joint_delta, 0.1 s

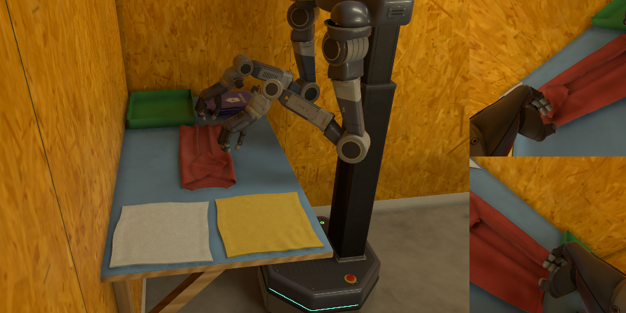R joints 31 -2 -43 115 -9 -70 10, 450 -139 864, 12 0 -99, 99 2 12, 22, tips 15 28 124, 21 65 125, 4 66 125, -12 66 122, -27 68 109. L joints -66 -11 34 122 -20 -78 37, 397 117 869, 11 1 -99, -99 -10 -11, 22, tips 15 -28 125, 21 -65 125, 4 -65 125, -13 -66 121, -27 -68 109. Torso joints 599. Base. Camera 563 1373 1564, -12 -86 -50, -99 14 -1

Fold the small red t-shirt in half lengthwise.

R481553485532509397539499t500500500i500500500m500500500r500500500l500500500 L523526538547567451388501t500500500i500501501r500500500l500500500 B500500500
